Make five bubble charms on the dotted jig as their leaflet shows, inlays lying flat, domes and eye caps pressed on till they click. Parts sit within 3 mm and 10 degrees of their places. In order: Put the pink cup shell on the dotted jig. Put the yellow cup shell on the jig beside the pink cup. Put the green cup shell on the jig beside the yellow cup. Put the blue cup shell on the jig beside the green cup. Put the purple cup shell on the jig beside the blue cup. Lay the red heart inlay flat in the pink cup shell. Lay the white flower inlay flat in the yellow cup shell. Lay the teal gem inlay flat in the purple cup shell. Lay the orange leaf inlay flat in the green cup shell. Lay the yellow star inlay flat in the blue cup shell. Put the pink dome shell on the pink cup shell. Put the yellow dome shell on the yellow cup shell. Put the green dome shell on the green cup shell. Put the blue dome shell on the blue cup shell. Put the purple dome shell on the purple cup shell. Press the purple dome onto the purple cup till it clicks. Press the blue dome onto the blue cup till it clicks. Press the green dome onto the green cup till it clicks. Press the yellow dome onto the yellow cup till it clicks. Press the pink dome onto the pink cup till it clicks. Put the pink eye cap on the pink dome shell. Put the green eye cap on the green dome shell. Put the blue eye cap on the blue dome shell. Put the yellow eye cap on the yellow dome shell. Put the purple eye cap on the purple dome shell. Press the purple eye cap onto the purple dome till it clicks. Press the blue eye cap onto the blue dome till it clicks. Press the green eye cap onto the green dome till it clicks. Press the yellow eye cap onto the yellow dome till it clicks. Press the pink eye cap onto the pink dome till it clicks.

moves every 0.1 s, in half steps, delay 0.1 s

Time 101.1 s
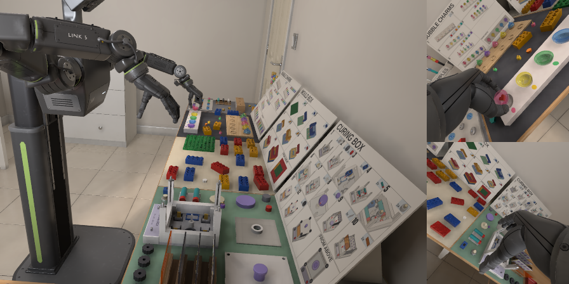C521 R466565462500600500600500498081t513490603i518589604m503590605r489590602l476588586e380514420 L484615672500600500402500521019t513482605i513440606m505462553r492465547l482465543e391550672

L498520498
L498514498
hold
L498504500
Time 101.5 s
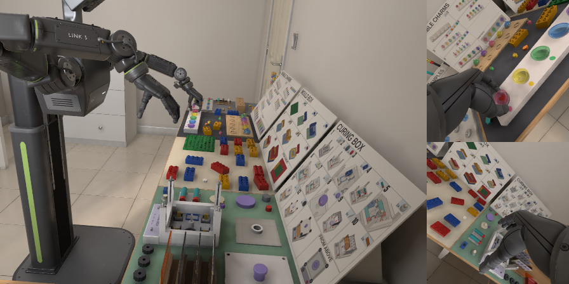C521 R466565462500600500600500498081t513490603i518589604m503590605r489590602l476588586e380514420 L484618672500600500403500524019t513482605i513440606m505462553r492465547l482465543e392550672

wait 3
Lt500495499i500505499
Lt500499500i500500501
Lt500501500i500499500
Lt500501500i500498500
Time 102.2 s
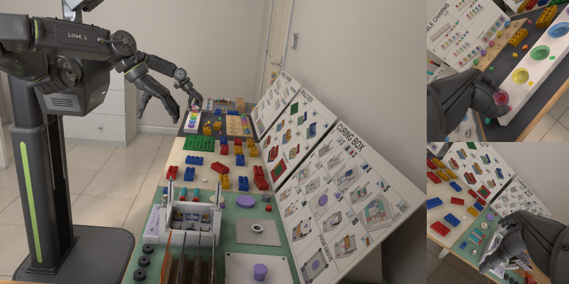C521 R466565462500600500600500498081t513490603i518589604m503590605r489590602l476588586e380514420 L484618672500600500403500524020t512484605i513439606m505462553r492465547l482465543e392550672

Lt500502500i500497500
Lt500502500i500496500
Lt500505500i500492500m500501503r500501503l500502502
Lt500504500i500491500m500501506l500501503
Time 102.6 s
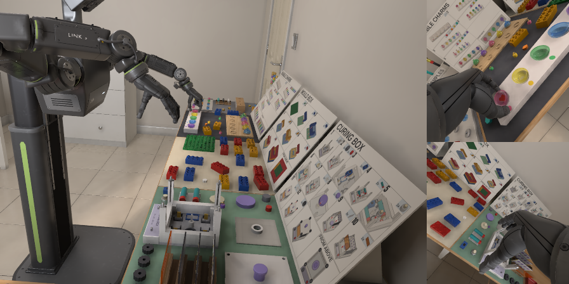C521 R466565462500600500600500498081t513490603i518589604m503590605r489590602l476588586e380514420 L484618672500600500403500524023t512486605i513438606m505462553r492465547l482465543e392550672

Lt500502500i500491500m500501506r500502504l500502504
Li500494499m500500505r500501505
Lm500500504l500500501
Li500498500r500499503l501500503
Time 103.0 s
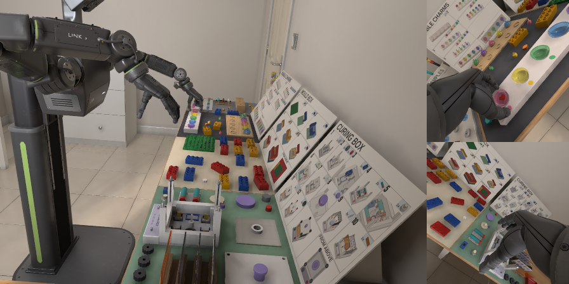C521 R466565462500600500600500498081t513490603i518589604m503590605r489590602l476588586e380514420 L484618672500600500403500524029t512489605i513430605m505464560r492467553l482467547e392550672

Li500503501
hold
Lt501499500i500504500
Lt501496500
Lt501491499i501508499m500500498r500500498l500500498
